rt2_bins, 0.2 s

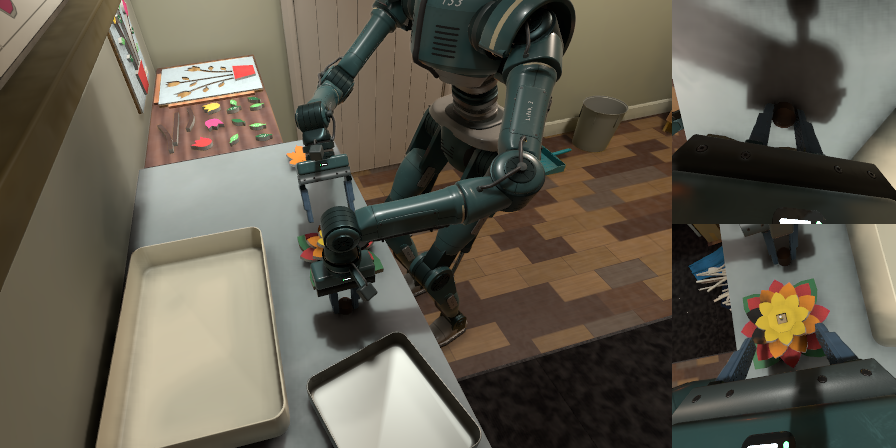R 477 178 97, 10 56 -82, 98 -17 0, 83. L 534 360 18, -1 -1 -100, 99 -16 -1, 29. Base. Camera 737 822 702, -28 -68 -68, -90 43 -5

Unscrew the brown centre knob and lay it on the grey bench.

0 128 128 128 128 128 128 62 128 128 127 128 128 126 131 128 128 128
